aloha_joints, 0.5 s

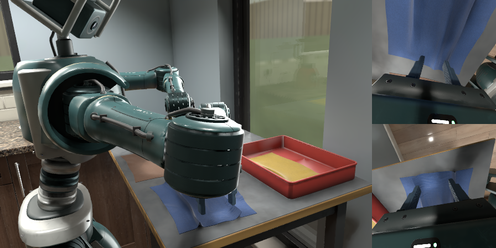R joints 86 76 -96 139 -99 84 -27, 296 -267 38, 0 -1 -100, -100 -1 0, 70. L joints 89 0 -97 108 86 -84 19, 290 -79 37, 1 0 -100, -100 -2 -1, 46. Torso joints 420. Base. Camera 10 -812 406, 36 89 -27, 92 -39 -6
[1.550, 0.005, -1.698, 1.882, 1.502, -1.459, 0.328, 0.42, 1.498, 1.319, -1.681, 2.424, -1.727, 1.473, -0.468, 0.64, 0.420, 0.000, 0.000, 0.000]

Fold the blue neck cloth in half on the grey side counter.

[1.549, 0.000, -1.699, 1.887, 1.501, -1.461, 0.337, 0.42, 1.497, 1.315, -1.680, 2.421, -1.727, 1.474, -0.468, 0.42, 0.420, 0.000, 0.000, 0.000]
